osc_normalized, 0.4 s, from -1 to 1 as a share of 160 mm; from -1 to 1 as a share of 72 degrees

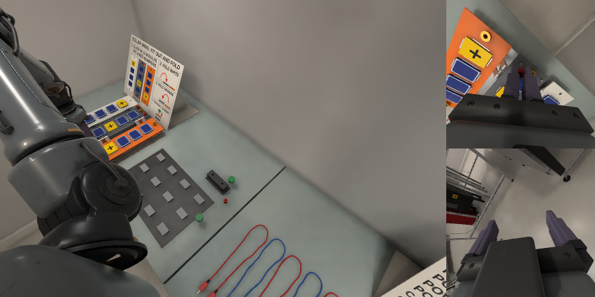R -416 -257 949, -78 -20 -59, 15 86 -49, 94. L -165 758 873, 0 0 -100, -81 58 0, 12. Base. Head 71 52. Camera 184 72 1462, 20 59 -78, 95 -32 0

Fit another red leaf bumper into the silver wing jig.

[0.000, 0.000, 0.000, 0.000, 0.000, 0.000, -1.00, -0.008, -0.014, -0.123, 0.000, 0.000, 0.000, 1.00, 0.000, 0.000, 0.000, 0.000, 0.000]
